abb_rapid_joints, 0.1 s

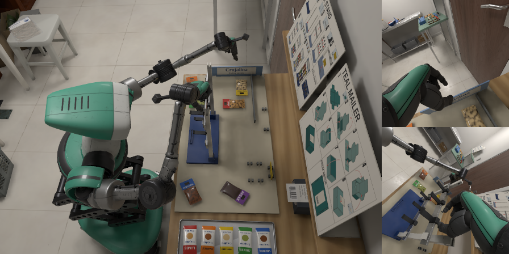R joints 129 14 -54 77 100 -91 -20, 501 62 1153, 27 3 -96, 3 100 4, 15, tips 15 26 124, 15 68 125, 7 44 74, -10 40 66, -21 39 59. L joints 90 48 -31 73 17 -109 83, 652 525 957, 30 1 -95, 0 -100 -1, 15, tips 15 -25 124, 15 -68 125, 6 -43 75, -10 -41 66, -21 -39 60. Torso joints 102. Base. Camera 570 -688 2079, -9 57 -82, 100 5 -7
T_ROB_R: MoveAbsJ [128.8,13.9,-53.6,76.9,100.1,-91.2,-19.9], vmax, fine, tool0;
T_ROB_R: g_MoveTo 15.1;
T_ROB_R: Set_thumb [14.6,25.8,124.2];
T_ROB_R: Set_index [15.2,68.2,124.9];
T_ROB_R: Set_middle [6.6,43.6,73.7];
T_ROB_R: Set_ring [-10.0,40.2,65.8];
T_ROB_R: Set_little [-21.0,39.1,59.2];
T_ROB_L: MoveAbsJ [90.1,48.5,-30.8,73.1,17.4,-108.8,82.7], vmax, fine, tool0;
T_ROB_L: g_MoveTo 15.2;
T_ROB_L: Set_thumb [15.1,-25.3,124.3];
T_ROB_L: Set_index [15.1,-67.6,125.5];
T_ROB_L: Set_middle [6.0,-43.5,74.5];
T_ROB_L: Set_ring [-10.0,-40.5,66.1];
T_ROB_L: Set_little [-21.0,-39.0,59.9];
Set_torso [102.4];
Set_base [0.0,0.0,0.0];

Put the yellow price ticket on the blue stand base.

T_ROB_R: MoveAbsJ [132.3,11.8,-52.4,72.5,100.8,-93.7,-20.2], vmax, fine, tool0;
T_ROB_R: g_MoveTo 15.0;
T_ROB_R: Set_thumb [14.8,25.6,124.2];
T_ROB_R: Set_index [14.9,68.5,124.8];
T_ROB_R: Set_middle [6.5,43.7,73.8];
T_ROB_R: Set_ring [-10.0,40.2,65.9];
T_ROB_R: Set_little [-21.6,39.1,58.5];
T_ROB_L: g_MoveTo 15.4;
T_ROB_L: Set_thumb [15.0,-24.5,124.3];
T_ROB_L: Set_index [14.9,-68.0,125.5];
T_ROB_L: Set_middle [6.0,-43.3,74.2];
T_ROB_L: Set_little [-21.6,-39.1,60.1];
Set_base [-0.1,0.0,0.0];
